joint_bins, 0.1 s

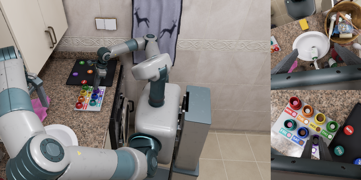R joints 85 78 -81 127 -94 75 17, 511 -372 938, 29 19 -94, 54 -84 0, 19. L joints 153 35 -118 96 -41 99 -128, 476 216 1300, 0 0 -100, 0 100 0, 128. Torso joints 647. Base. Camera -9 654 1918, 17 -72 -67, -98 -22 -1

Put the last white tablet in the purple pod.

127 128 128 128 127 127 128 25 128 128 128 128 128 128 128 255 128 128 128 128
